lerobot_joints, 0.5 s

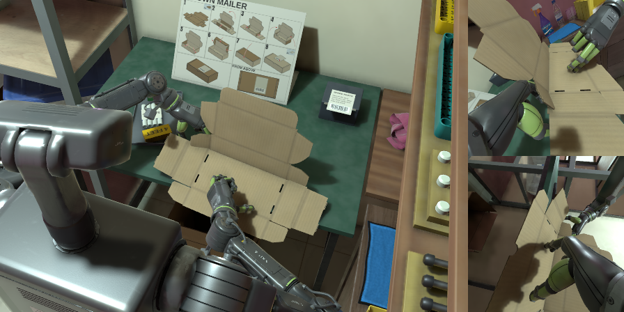R joints 24 38 -64 118 -24 -53 6, 473 -101 865, 79 -32 -53, 44 89 12, 96, tips 15 -9 124, 27 102 125, 6 104 126, -10 40 66, -22 39 60. L joints 68 17 -67 45 105 -67 -63, 592 63 887, -8 -14 -99, -21 97 -12, 51, tips 15 -14 124, 24 -80 125, 6 -79 125, -10 -40 66, -21 -39 60. Torso joints 448. Base. Camera -257 -344 1889, 63 22 -75, 35 -94 2
{"right_j1.pos": 23.5, "right_j2.pos": 38.1, "right_j3.pos": -64.0, "right_j4.pos": 118.1, "right_j5.pos": -24.2, "right_j6.pos": -53.1, "right_j7.pos": 6.3, "right_grip.pos": 100, "right_thumb_x.pos": 14.8, "right_thumb_y.pos": -9.2, "right_thumb_z.pos": 123.9, "right_index_x.pos": 26.9, "right_index_y.pos": 102.4, "right_index_z.pos": 125.4, "right_middle_x.pos": 5.8, "right_middle_y.pos": 103.6, "right_middle_z.pos": 125.6, "right_ring_x.pos": -9.9, "right_ring_y.pos": 40.3, "right_ring_z.pos": 66.1, "right_little_x.pos": -21.6, "right_little_y.pos": 38.8, "right_little_z.pos": 59.9, "left_j1.pos": 67.6, "left_j2.pos": 17.4, "left_j3.pos": -66.9, "left_j4.pos": 44.7, "left_j5.pos": 105.4, "left_j6.pos": -67.0, "left_j7.pos": -62.5, "left_grip.pos": 53, "left_thumb_x.pos": 15.4, "left_thumb_y.pos": -13.7, "left_thumb_z.pos": 123.8, "left_index_x.pos": 23.8, "left_index_y.pos": -79.8, "left_index_z.pos": 125.3, "left_middle_x.pos": 6.4, "left_middle_y.pos": -79.0, "left_middle_z.pos": 125.0, "left_ring_x.pos": -9.7, "left_ring_y.pos": -40.4, "left_ring_z.pos": 66.5, "left_little_x.pos": -21.1, "left_little_y.pos": -39.2, "left_little_z.pos": 59.7, "t1.pos": 448.4, "forward.pos": 0.0, "left.pos": 0.0, "turn_left.pos": 0.0}

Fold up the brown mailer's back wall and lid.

{"right_j1.pos": 20.4, "right_j2.pos": 40.1, "right_j3.pos": -60.5, "right_j4.pos": 115.7, "right_j5.pos": -24.4, "right_j6.pos": -43.5, "right_j7.pos": 15.2, "right_grip.pos": 99, "right_thumb_x.pos": 14.8, "right_thumb_y.pos": -9.1, "right_thumb_z.pos": 123.9, "right_index_x.pos": 40.1, "right_index_y.pos": 97.9, "right_index_z.pos": 125.5, "right_middle_x.pos": 5.9, "right_middle_y.pos": 103.4, "right_middle_z.pos": 125.6, "right_ring_x.pos": -10.0, "right_ring_y.pos": 39.7, "right_ring_z.pos": 66.3, "right_little_x.pos": -21.5, "right_little_y.pos": 38.8, "right_little_z.pos": 60.2, "left_j1.pos": 66.1, "left_j2.pos": 23.3, "left_j3.pos": -69.0, "left_j4.pos": 55.0, "left_j5.pos": 105.9, "left_j6.pos": -61.1, "left_j7.pos": -55.6, "left_grip.pos": 53, "left_thumb_x.pos": 17.1, "left_thumb_y.pos": -13.7, "left_thumb_z.pos": 124.6, "left_index_x.pos": 25.2, "left_index_y.pos": -78.8, "left_index_z.pos": 125.3, "left_middle_x.pos": 6.1, "left_middle_y.pos": -79.0, "left_middle_z.pos": 125.1, "left_ring_x.pos": -9.7, "left_ring_y.pos": -40.0, "left_ring_z.pos": 66.2, "left_little_x.pos": -20.5, "left_little_y.pos": -38.8, "left_little_z.pos": 59.8, "t1.pos": 447.5, "forward.pos": 0.0, "left.pos": 0.1, "turn_left.pos": 0.0}
